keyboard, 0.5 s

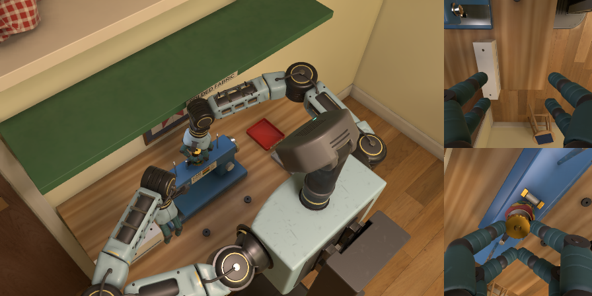R -87 1099 759, -12 99 3, 96 13 -23, 23, tips 19 -20 131, 19 19 131, -19 5 126, -19 -7 127. L -166 1052 483, -6 100 -5, 65 0 -76, 72, tips 19 44 131, 19 -44 131, -19 -45 131, -19 44 131. Base. Camera 1349, 0 81 58, 100 0 0

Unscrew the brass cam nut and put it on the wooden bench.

R> a1 r1 x15
